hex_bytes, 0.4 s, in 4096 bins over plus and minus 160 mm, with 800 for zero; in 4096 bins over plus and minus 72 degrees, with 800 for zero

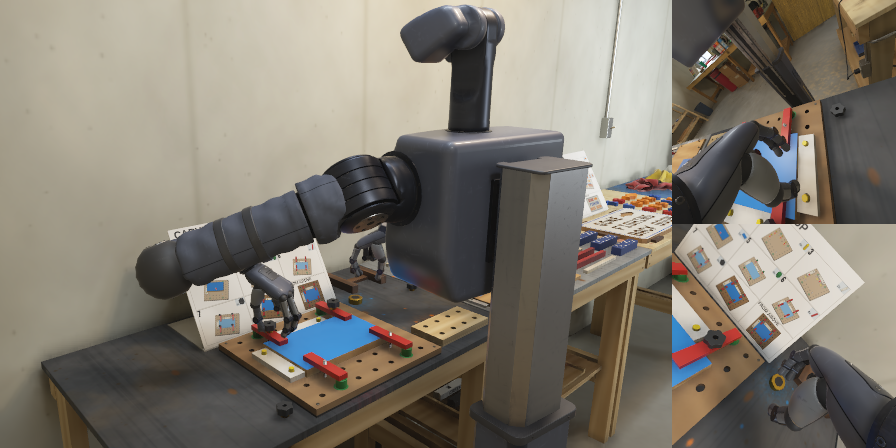R 88 539 1456, 0 100 0, -86 0 52, 43, tips 15 18 124, 24 76 125, 6 76 125, -10 40 66, -21 39 60. L -133 539 1120, 0 100 0, -94 0 35, 43, tips 15 -18 124, 24 -76 125, 6 -76 126, -10 -41 66, -21 -39 59. Base. Camera 628, 0 26 96, 100 0 0

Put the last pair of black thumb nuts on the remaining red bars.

3536EA83D8027F96778D7800800800800800800800800800800800800800800800B5A5CA8497FF7FB8718C8800800800800800800800800800800800800800800800800800800
